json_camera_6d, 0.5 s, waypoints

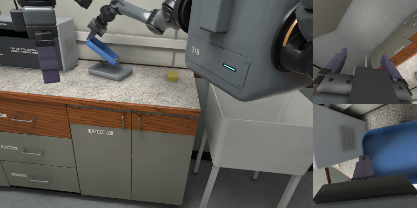R -402 -396 1313, -66 46 59, 74 54 40, 2. L -227 -78 464, -6 87 50, -43 -47 77, 94. Base. Camera 1417, 6 -87 -50
{"right": {"position": [-0.402, -0.396, 1.313], "rotation": [0.133, -0.703, 0.698, 0.742, 0.538, 0.400], "gripper": 0.002}, "left": {"position": [-0.227, -0.078, 0.464], "rotation": [-0.898, 0.167, -0.406, -0.435, -0.472, 0.767], "gripper": 0.094}, "base": [0.000, 0.000, 0.000]}

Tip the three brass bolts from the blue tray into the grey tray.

{"right": {"position": [-0.356, -0.429, 1.300], "rotation": [0.211, -0.619, 0.756, 0.450, 0.749, 0.487], "gripper": 0.000}, "left": {"position": [-0.227, -0.078, 0.464], "rotation": [-0.898, 0.166, -0.407, -0.435, -0.472, 0.767], "gripper": 0.094}, "base": [0.000, 0.000, 0.000]}
